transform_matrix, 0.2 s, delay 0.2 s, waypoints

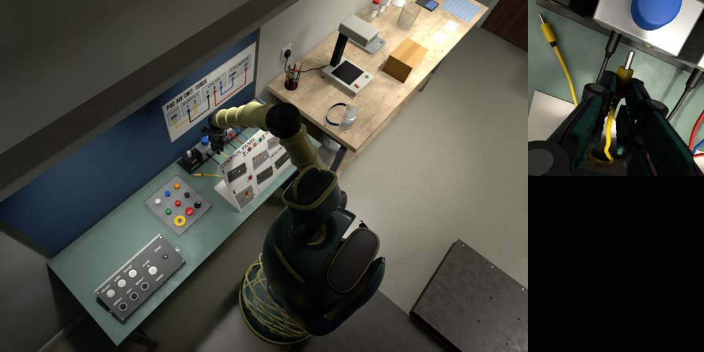R 666 -164 139, 5 1 -100, 5 -100 -1, 13. Base. Camera -24 521 1603, 25 -42 -87, -78 -62 8
matrix: 0.998 0.048 0.048 0.666 0.047 -0.999 0.011 -0.164 0.048 -0.009 -0.999 0.139; gripper: 0.013
base: 0.000 0.000 0.000

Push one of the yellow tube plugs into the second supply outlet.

matrix: 0.998 -0.052 0.032 0.655 -0.052 -0.999 0.003 -0.183 0.032 -0.005 -0.999 0.068; gripper: 0.000
